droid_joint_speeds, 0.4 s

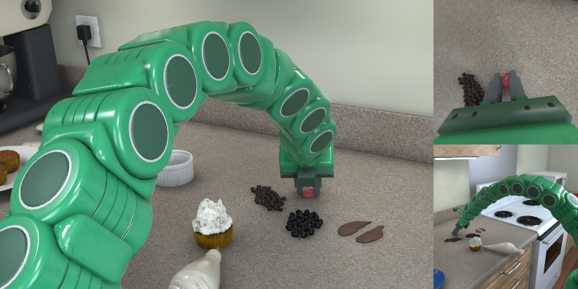R joints 8 17 -10 17 46 11 129, 904 124 932, 52 29 -80, 48 -88 -1, 21. Camera -178 -523 1517, 73 58 -36, 60 -80 -8

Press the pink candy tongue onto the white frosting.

[0.01, -0.01, -0.01, -0.01, -0.03, 0.02, 0.05, 0.78]
